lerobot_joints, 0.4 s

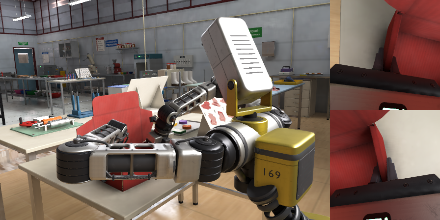R joints 117 15 -113 102 -92 68 -92, 475 -18 37, 41 -1 -91, -1 -100 0, 10. L joints 99 58 -96 116 -106 76 -120, 479 226 23, 41 -1 -91, -2 -100 1, 9. Torso joints 239. Base. Camera -320 743 432, 68 -71 -18, -73 -68 -3
{"right_j1.pos": 116.7, "right_j2.pos": 14.8, "right_j3.pos": -113.5, "right_j4.pos": 102.1, "right_j5.pos": -92.3, "right_j6.pos": 67.6, "right_j7.pos": -92.1, "right_grip.pos": 10, "left_j1.pos": 98.6, "left_j2.pos": 57.5, "left_j3.pos": -96.1, "left_j4.pos": 115.8, "left_j5.pos": -105.8, "left_j6.pos": 75.9, "left_j7.pos": -120.1, "left_grip.pos": 8, "t1.pos": 239.2, "forward.pos": 0.0, "left.pos": 0.0, "turn_left.pos": 0.0}

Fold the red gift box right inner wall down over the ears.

{"right_j1.pos": 117.0, "right_j2.pos": 14.9, "right_j3.pos": -113.1, "right_j4.pos": 102.0, "right_j5.pos": -91.9, "right_j6.pos": 67.8, "right_j7.pos": -92.3, "right_grip.pos": 7, "left_j1.pos": 98.3, "left_j2.pos": 57.4, "left_j3.pos": -96.6, "left_j4.pos": 116.1, "left_j5.pos": -106.7, "left_j6.pos": 75.9, "left_j7.pos": -119.8, "left_grip.pos": 6, "t1.pos": 239.1, "forward.pos": 0.0, "left.pos": 0.1, "turn_left.pos": 0.0}
